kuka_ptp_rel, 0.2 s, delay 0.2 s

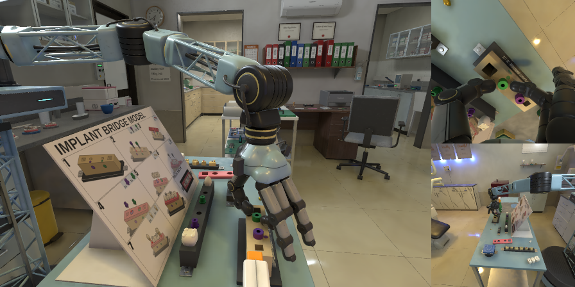R joints -28 85 -71 68 78 74 2, 899 -39 921, 0 0 -100, 77 -63 0, 26, tips 0 -26 157, 30 106 171, 0 23 160, -30 105 171. Torso joints 651. Camera 917 -480 1224, -23 93 -29, 97 24 -1

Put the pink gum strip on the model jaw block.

PTP_REL {A1 -0.17, A2 -1.27, A3 -0.23, A4 0.40, A5 -0.99, A6 0.64, A7 0.03}
GRIP(27.4)
SET_index({index_x 0.0, index_y 2.8, index_z -2.3})
SET_ring({ring_x 0.0, ring_y 3.4, ring_z -3.2})
